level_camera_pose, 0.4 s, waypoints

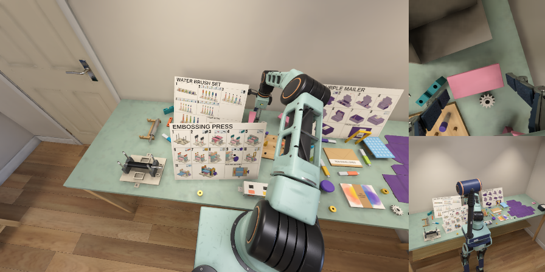R 319 698 669, 1 100 1, 26 -1 96, 126. Base. Head 6 53. Camera 755, 0 80 60, 100 0 0
R580675417501600501526499596126 B500500500 E500500

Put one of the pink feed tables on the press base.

R580675417501600501526499596101
